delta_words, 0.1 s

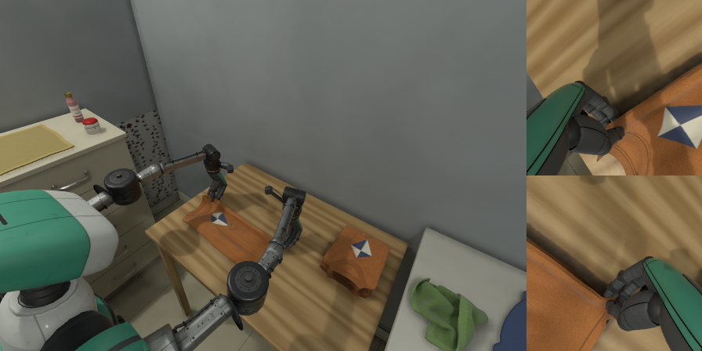R 78 770 566, -38 79 -49, 48 62 62, 0, tips 16 46 121, 24 58 125, 3 57 124, -13 52 122, -28 55 109. L -198 770 785, -36 79 -49, -49 -61 -62, 0, tips 16 -43 123, 20 -59 126, 3 -56 124, -13 -51 122, -27 -54 109. Base. Camera 812, 2 63 78, 100 -3 0

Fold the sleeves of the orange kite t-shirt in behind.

R right 4 down 4 away 5 tipaway 2 tipright 1 open 1t503526485i496482493m501492496r500500500l500500500 L right 5 down 4 away 7 tipaway 2 tipright 2t503470483i500521491m501508496r500500500l500500500 B500500500
